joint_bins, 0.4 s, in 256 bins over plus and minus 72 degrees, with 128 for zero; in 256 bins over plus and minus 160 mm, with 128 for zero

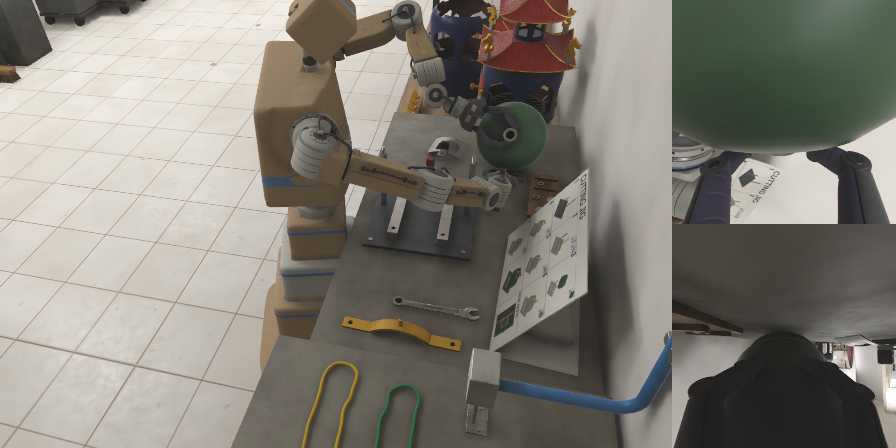R joints 73 9 -108 45 4 26 -11, 595 26 52, 36 85 -37, -92 39 0, 44, tips 0 -31 146, 0 30 146. L joints 110 8 -118 100 -27 -50 -2, 574 -14 223, 86 -38 -34, 49 40 77, 30, tips 0 20 144, 0 -26 148. Torso joints 456. Base. Camera 100 -1340 1066, -2 76 -65, 100 -2 -6

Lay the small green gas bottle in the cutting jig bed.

127 122 130 119 129 132 128 89 128 128 128 128 128 128 127 126 129 128 125 127 129 30 128 128 128 128 128 128 128 128 128 128
